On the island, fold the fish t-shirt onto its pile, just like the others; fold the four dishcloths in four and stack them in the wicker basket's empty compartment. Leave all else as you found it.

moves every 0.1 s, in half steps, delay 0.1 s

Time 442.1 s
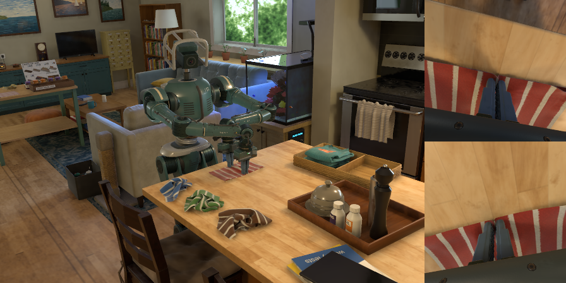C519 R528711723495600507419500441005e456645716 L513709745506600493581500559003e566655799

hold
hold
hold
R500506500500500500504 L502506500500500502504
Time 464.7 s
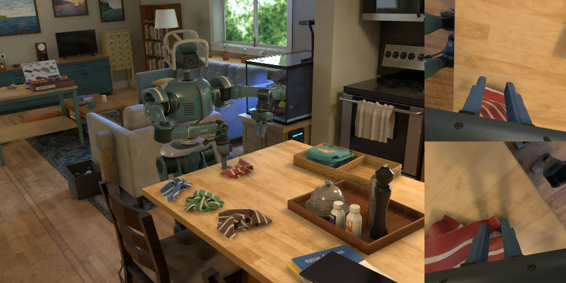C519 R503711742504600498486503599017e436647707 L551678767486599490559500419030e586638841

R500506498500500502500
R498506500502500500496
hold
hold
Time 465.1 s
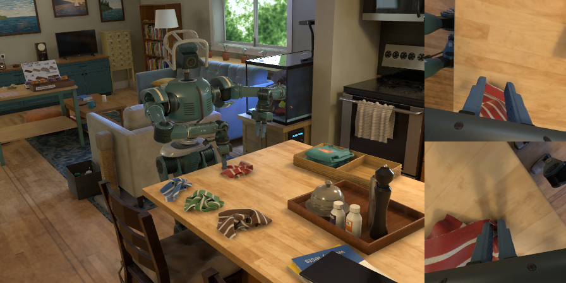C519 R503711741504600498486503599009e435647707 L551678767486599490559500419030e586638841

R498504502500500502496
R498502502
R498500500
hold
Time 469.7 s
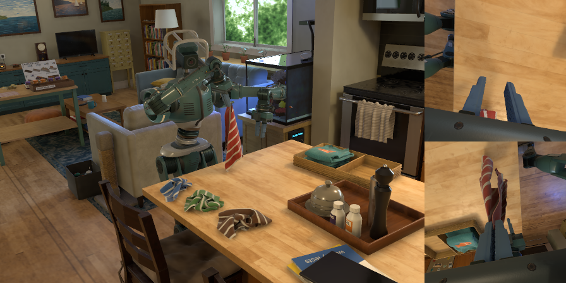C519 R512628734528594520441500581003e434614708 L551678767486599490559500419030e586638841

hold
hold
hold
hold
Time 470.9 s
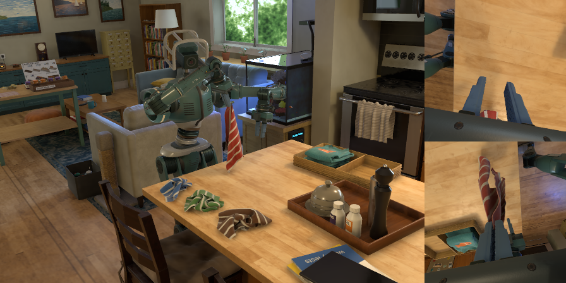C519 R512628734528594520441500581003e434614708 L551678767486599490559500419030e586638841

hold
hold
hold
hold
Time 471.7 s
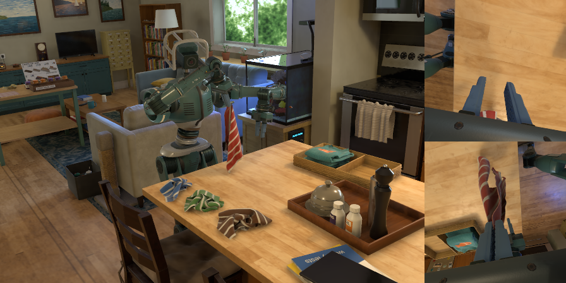C519 R512628734528594520441500581003e434614708 L551678767486599490559500419030e586638841

hold
hold
hold
hold
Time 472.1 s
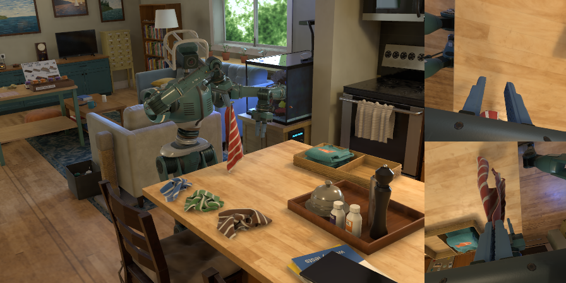C519 R512628734528594520441500581003e434614708 L551678767486599490559500419030e586638841

hold
hold
hold
hold
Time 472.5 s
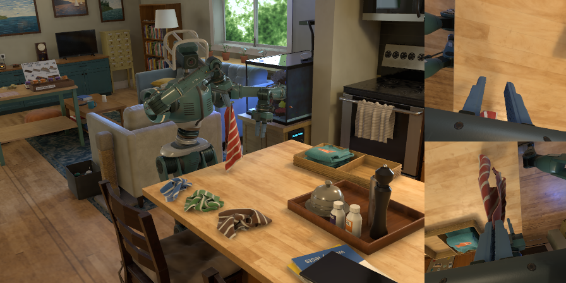C519 R512628734528594520441500581003e434614708 L551678767486599490559500419030e586638841

hold
hold
hold
hold
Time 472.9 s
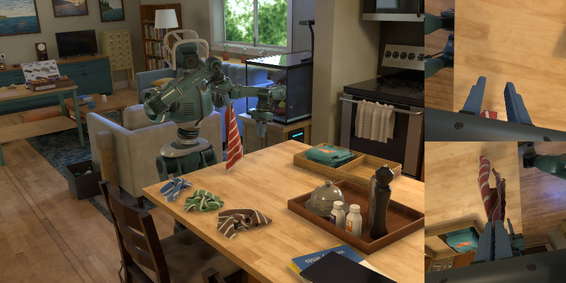C519 R512628734528594520441500581003e434614708 L551678767486599490559500419030e586638841

R502492491500514500500 L495496497491492506494
R504484481500528500500 L489492494484482513500
R504480479500532500500 L487492494482478514500
R504482479500532500500 L487492494482478514500
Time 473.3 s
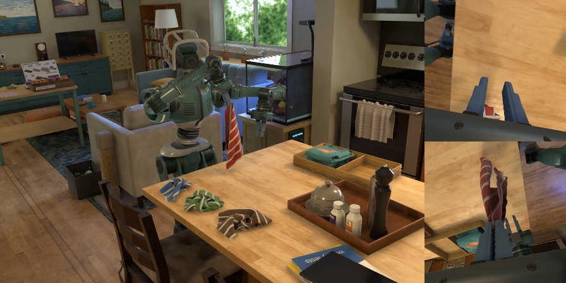C519 R513625731530594516455500589003e433611709 L549677766481596479568497427024e586639846

R504482479500532500500 L489492494480478514500
R504482479500532500500e493478505 L489490494480478514500
R504482479500532500500 L489490494480478514500
R504482479500532500500 L489490494480480514500
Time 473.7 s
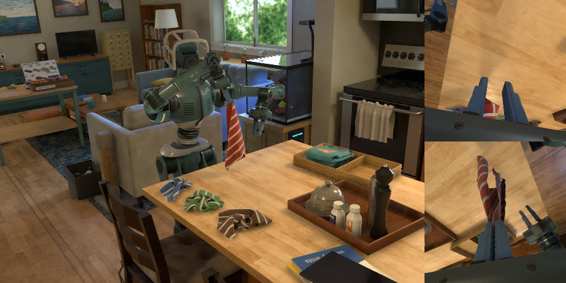C519 R514621726533594508478500598003e432607710 L547675765477589461580495440024e586640855

R504484479500532500500 L489490494482480514500
R504482479498532500500 L491490494482478514500
R504482479500532500500 L491490494480478514500
R502482481500532500500 L489490494480480514500
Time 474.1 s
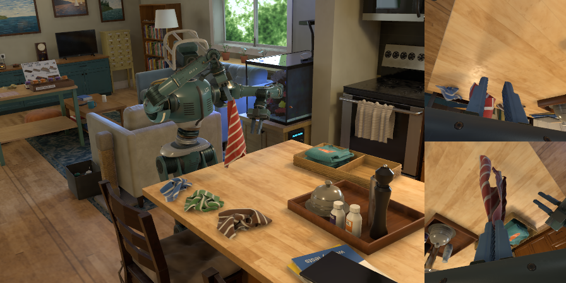C519 R514617721534594499503500600003e432604712 L545673763476580445589496455024e585640862

R502482479500532500500 L489490494483480516500
R504484479500532498500 L488490492482478514500
R504488481500530498500 L482496483479478506500
R507494482500530500500 L472502473478478502500
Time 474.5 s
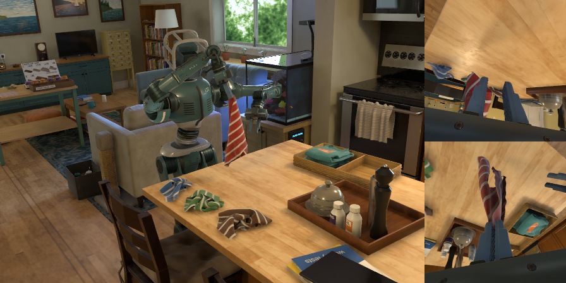C519 R515614717533594491527499596003e433600713 L542671761480569430596498471024e584641867

R506496480500528500500e506484511 L467504468478476500500e504520467
R506496480500528500500 L471502467478476500500e506526458
R507496482500528500500 L481498475482482500500
R507496484500526500500 L491498487
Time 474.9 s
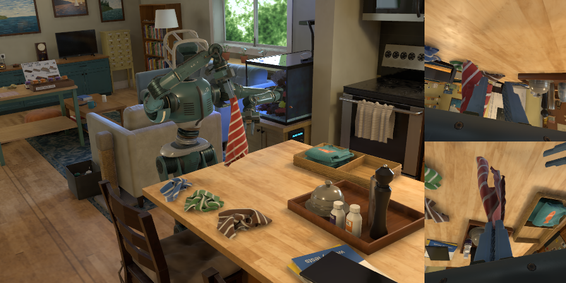C519 R517613712530594484548499588003e435597715 L535672754493557418599495487024e584647859

R504498491500516500500
L500500500498500500500
L500500500
hold
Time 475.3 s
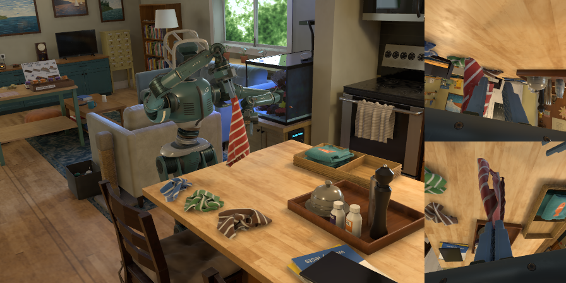C519 R517613711529594482554499584003e436597716 L535672754493556417599495488024e584648859

hold
hold
hold
hold
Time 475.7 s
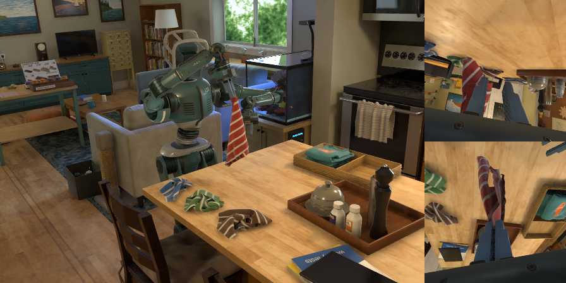C519 R517613711529594482554499584003e436597716 L535672754493556417599495488024e584648859

hold
hold
hold
hold
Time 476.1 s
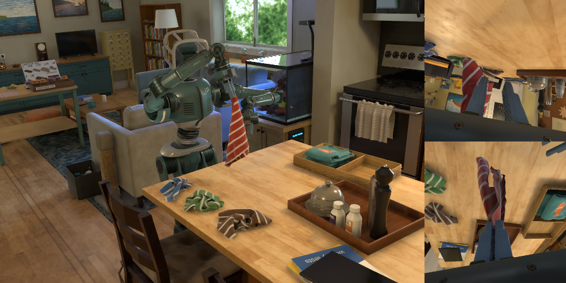C519 R517613711529594482554499584003e436597716 L535672754493556417599495488024e584648859

hold
hold
hold
hold
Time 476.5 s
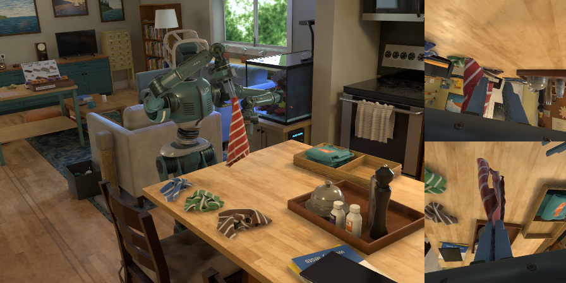C519 R517613711529594482554499584003e436597716 L535672754493556417599495488024e584648859

hold
hold
hold
hold
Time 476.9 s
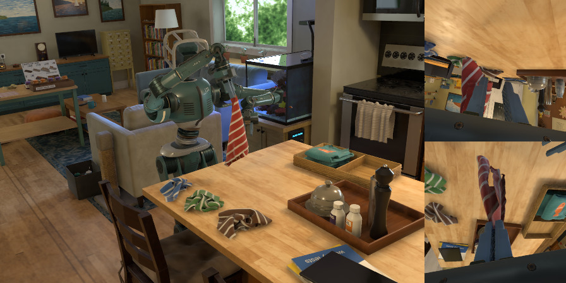C519 R517613711529594482554499584003e436597716 L535672754493556417599495488024e584648859

hold
hold
hold
hold
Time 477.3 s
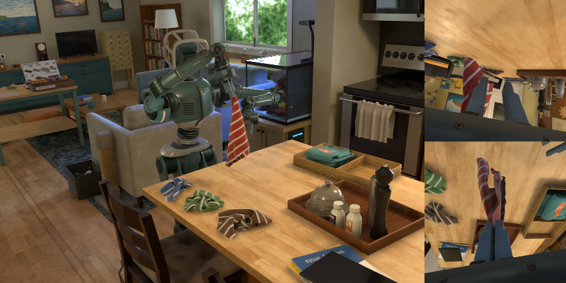C519 R517613711529594482554499584003e436597716 L535672754493556417599495488024e584648859

hold
hold
hold
hold
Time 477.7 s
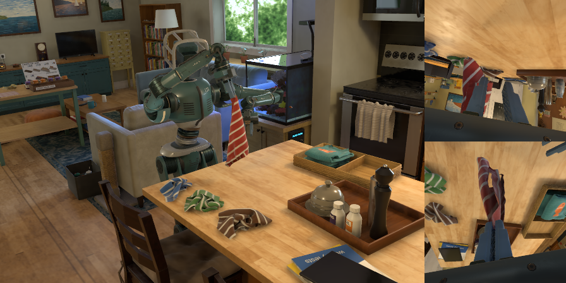C519 R517613711529594482554499584003e436597716 L535672754493556417599495488024e584648859

hold
hold
hold
hold
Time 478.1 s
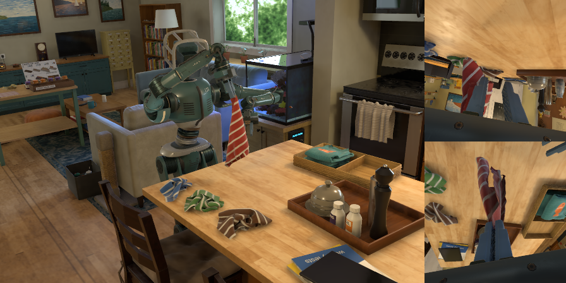C519 R517613711529594482554499584003e436597716 L535672754493556417599495488024e584648859

hold
hold
hold
hold
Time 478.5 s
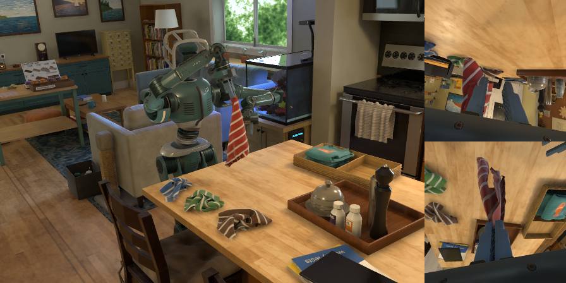C519 R517613711529594482554499584003e436597716 L535672754493556417599495488024e584648859

hold
hold
hold
R502496491500510500500 L491500485496494503500
R507494484500522500500 L482500473493490505500
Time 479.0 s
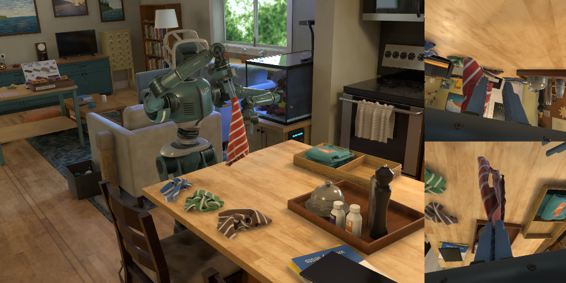C519 R517612711529594481556500583003e436597716 L535672753494555417599495490024e584649856

R509494482500526500500 L481500467491488506500
R507494482498524500500 L481500467491488506500
R505494483498524500500 L479500467491488506500
R507494482500524500500 L482500469491488504500
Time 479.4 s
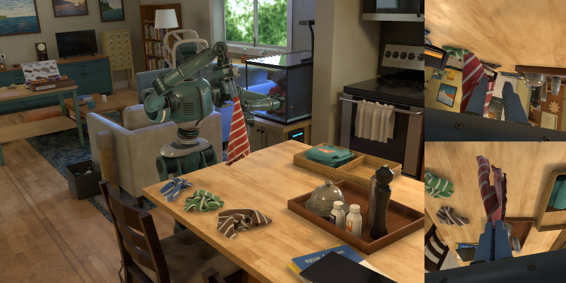C519 R519611707524594476571500571003e439595719 L530672745500549413600499499024e583657845

R507496484500522500500 L482502473488486502500
R506498487500518500500 L486502478485482499500e481538453
R506500489500516500500 L484502481485482497500
R506498489500514500500 L484502481483482497500
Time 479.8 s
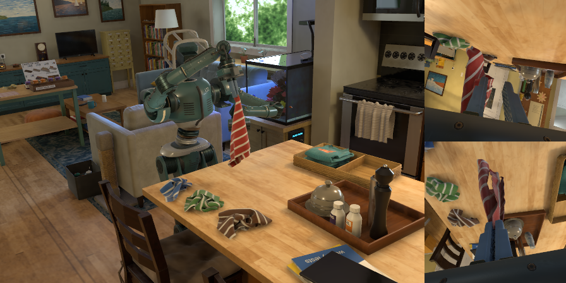C519 R520610703520594473580500559003e443594721 L527673740511540409599498511024e579665834

R508498488500514500500 L484504481484482499500
R506500489500516500500 L486502480484482499500
R506500489500516500500 L486502480485480497500
R506498489500516500500 L484500481485480497500
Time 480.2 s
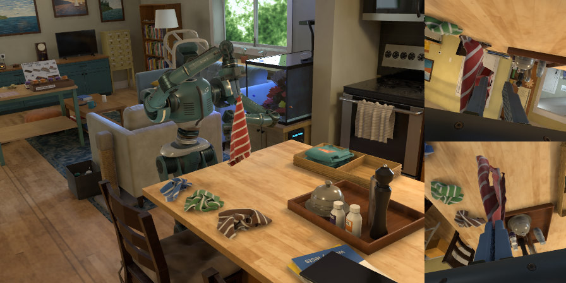C519 R522610701517594471587500550003e446593723 L523673735525528407597499525024e571675825

R506498489500514500500 L484502483483482497500
R506500489498514500500 L487502484485484497500
R505500493 L490502490491490498500e479512476
hold
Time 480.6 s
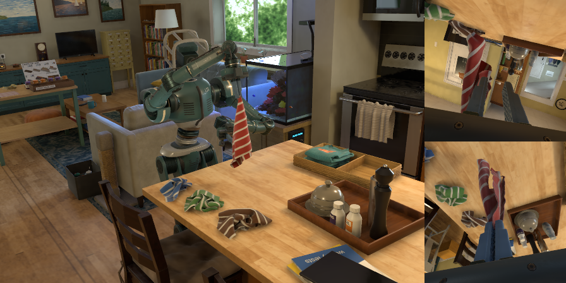C519 R523610698514594468591501541003e449593725 L520674732536518408593500536024e564681818

hold
hold
hold
hold
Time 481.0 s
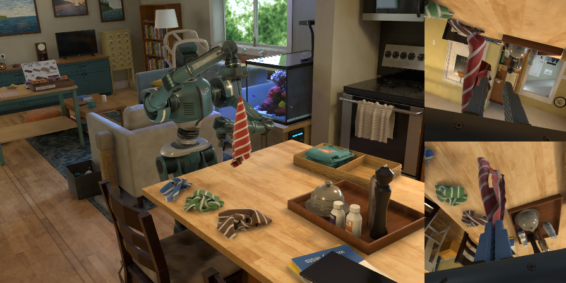C519 R523610698514594468591501541003e449593725 L520674732536518408593500536024e564681818

hold
hold
hold
hold
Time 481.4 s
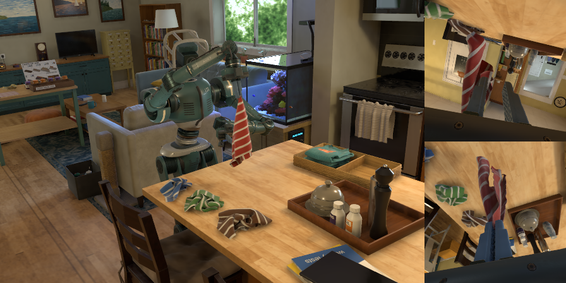C519 R523610698514594468591501541003e449593725 L520674732536518408593500536024e564681818

hold
hold
hold
hold
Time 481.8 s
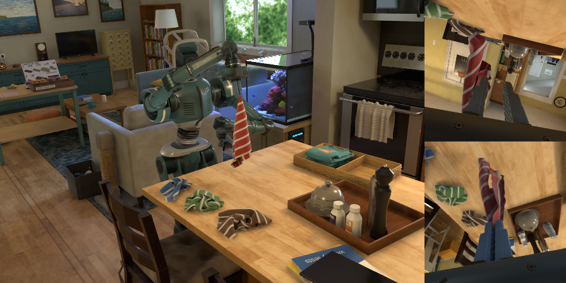C519 R523610698514594468591501541003e449593725 L520674732536518408593500536024e564681818

hold
hold
hold
hold
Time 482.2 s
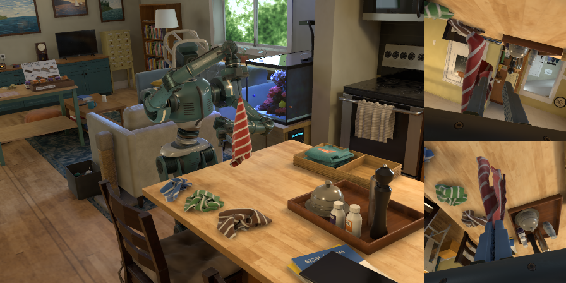C519 R523610698514594468591501541003e449593725 L520674732536518408593500536024e564681818

hold
hold
hold
hold
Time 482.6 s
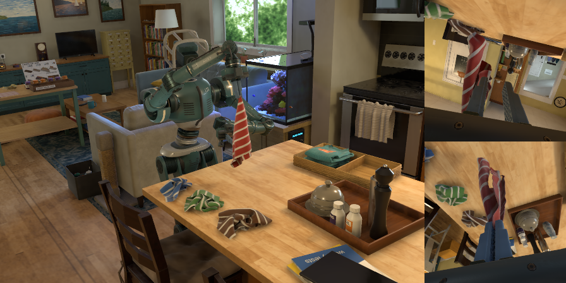C519 R523610698514594468591501541003e449593725 L520674732536518408593500536024e564681818

hold
hold
hold
hold
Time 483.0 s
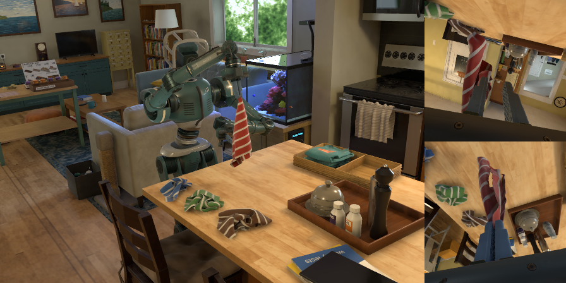C519 R523610698514594468591501541003e449593725 L520674732536518408593500536024e564681818

hold
hold
hold
hold
hold
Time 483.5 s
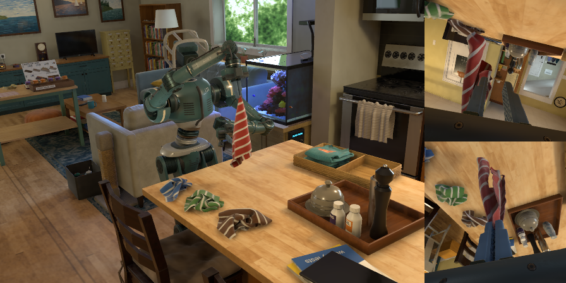C519 R523610698514594468591501541003e449593725 L520674732536518408593500536024e564681818

hold
L519484472496506499500
L536470444491512496500
L542468435489514496500e532460506
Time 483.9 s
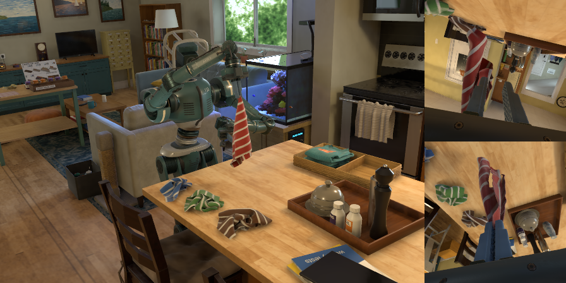C519 R523610699514594468591501542003e449593725 L524670726532514406595500532024e567677819

L541468437489514496500e527462503
L531476449491510498500e516474501
L517488462494508499500
R500500500502502500500 L510492467496506499500
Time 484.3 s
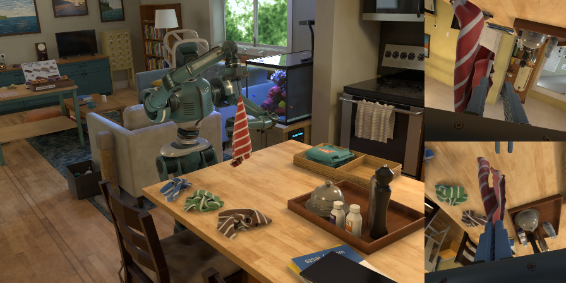C519 R523610698514594468591501541003e449593725 L531665714524508403597500524024e571672819

L510492467496506499500
R500500500500500500500 L510492466496506499500
L508494468496506499500
L504496481
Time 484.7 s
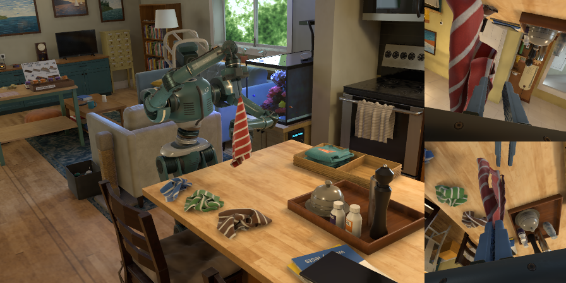C519 R523610698514594469591500541003e449593725 L533664707520504402598500520024e570671817

hold
hold
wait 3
L500502502
hold
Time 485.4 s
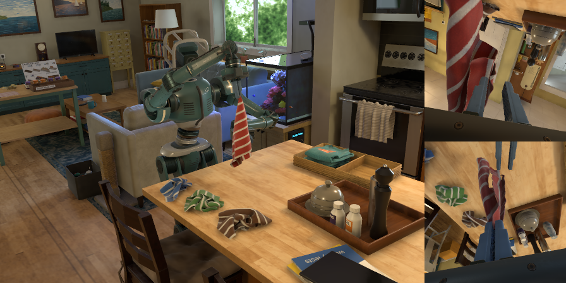C519 R523610698514594469591500541003e449593725 L533664706520504402598500520024e570670817

hold
hold
L501484496500496500500
L504472491500490500500
L509480482500492500500e495486474
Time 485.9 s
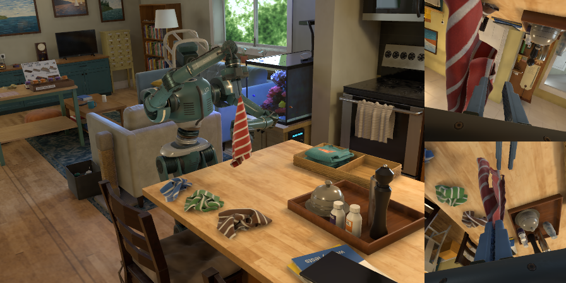C519 R523610698514594469591500541003e449593725 L533661706522504403598500522024e570670814

L509494476
L513502473
L511504475
L507504484
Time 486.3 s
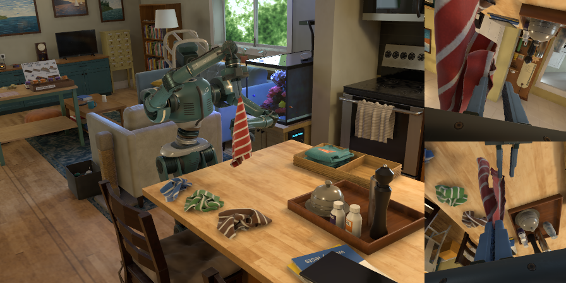C519 R523610698514594469591500541003e449593725 L536660700525504403597500525024e569668811

hold
hold
hold
hold
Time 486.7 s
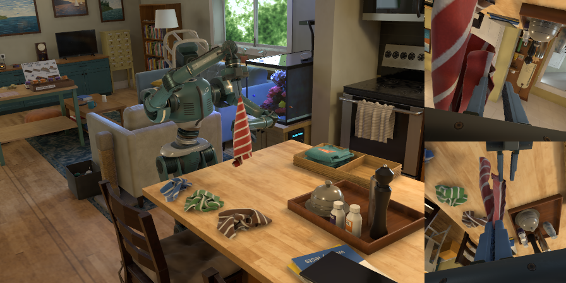C519 R523610698514594469591500541003e449593725 L536660699524504403597500524024e568668811

hold
hold
hold
hold
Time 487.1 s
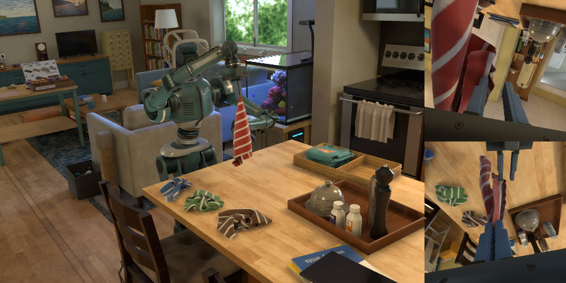C519 R523610698514594469591500541003e449593725 L536661699524504403597500524024e568668811

hold
hold
hold
hold
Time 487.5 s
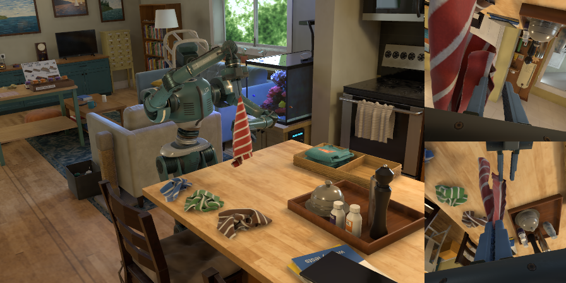C519 R523610698514594469591500541003e449593725 L536661699524504403597500524024e568668811

L503498495
L508498488
L511500486
L512502487
L512502489
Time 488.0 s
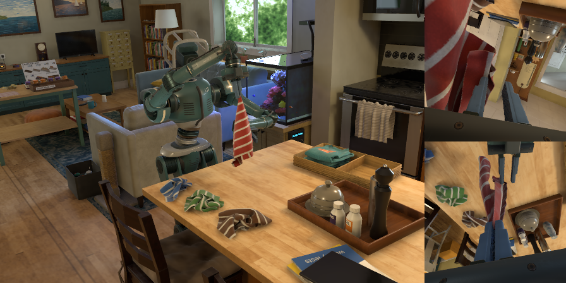C519 R523610698514594469591500541003e449593725 L538660697525504403597500525024e568668810

L511500492
L507500495
hold
hold
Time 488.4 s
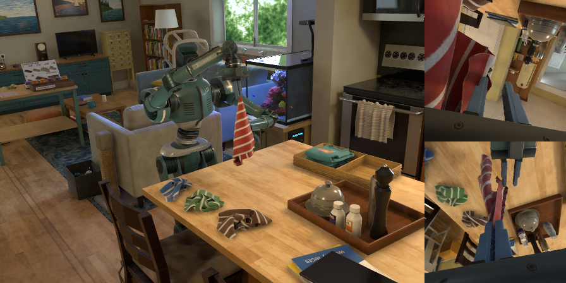C519 R523610698514594469591500541003e449593725 L540660695525504403597500525024e568668810

hold
hold
L500502500
hold
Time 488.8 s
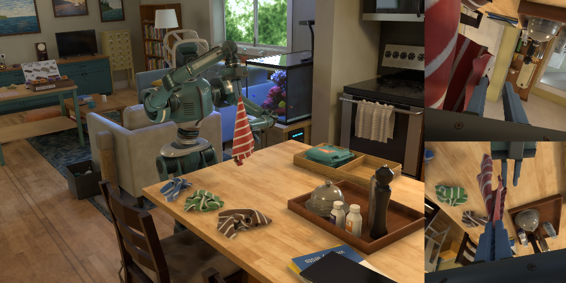C519 R523610698514594469591500541003e449593725 L540660695524504403597500524024e568668810

hold
hold
hold
hold
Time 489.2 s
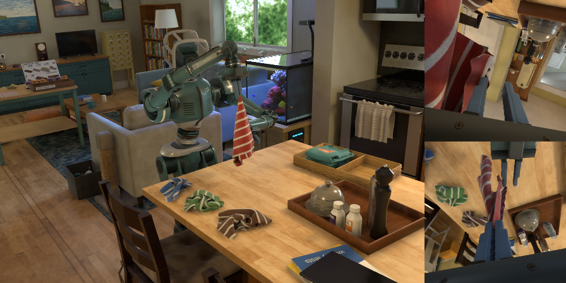C519 R523610698514594469591500541003e449593725 L540661695524504403597500524024e568668810

L507498525
L514498548e526494540
L517498558
R501500504 L517496554502500500500
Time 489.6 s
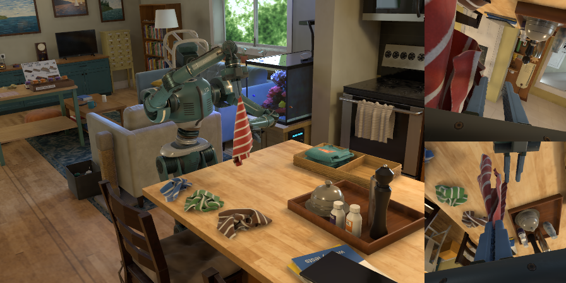C519 R523610698514594469591500541003e449593725 L542660702524504403597500525024e573667817

R500504510 L519498545510508500500
R502508520e491494498 L522500539520514500500
R503510524e493494497 L524500538524516499500
R501508524 L522500539524518499500
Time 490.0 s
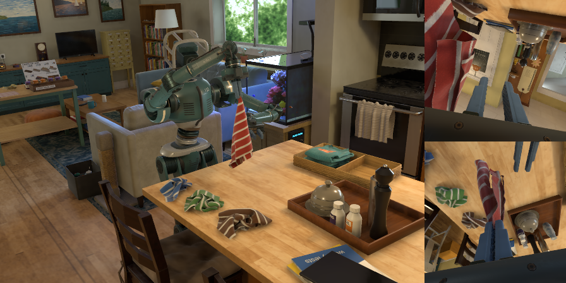C519 R523611702514594469591500541003e448592724 L547660712518514403598498518024e580658828

R501510524 L522500539526518499500
R503510524 L522500539527518501500
R503508526 L524500540527518501500
R503508526e497492505 L524502540527518501500
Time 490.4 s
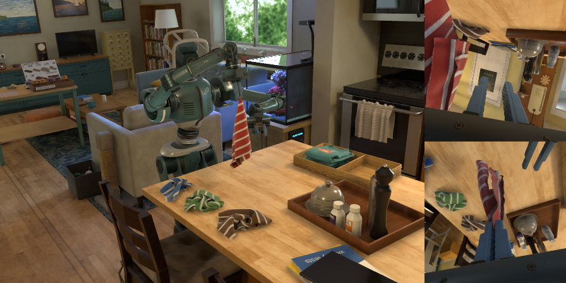C519 R524613707514594469591500541003e448593724 L552660721505533406600497504024e586644840

R503510526e495488507 L524502540525516501500
R503510524e495490505 L525500542527516501500
R503508524 L527500542527516501500
R501508524 L524502540527518501500
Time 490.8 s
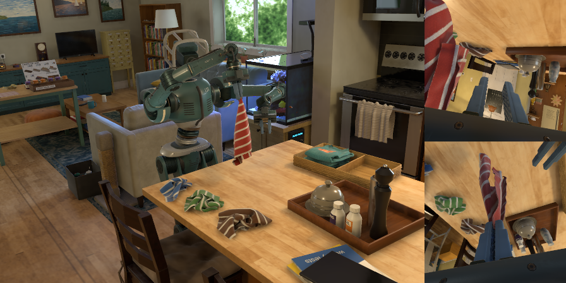C519 R524615713514594469591500541003e447591725 L558660731493550414600498491024e586633849

R501512524 L518506537524518497500
R500516522502500502500 L510506533523518493500
R500516522505500503500 L508506529523518491500
R500514522 L507508527520518490500
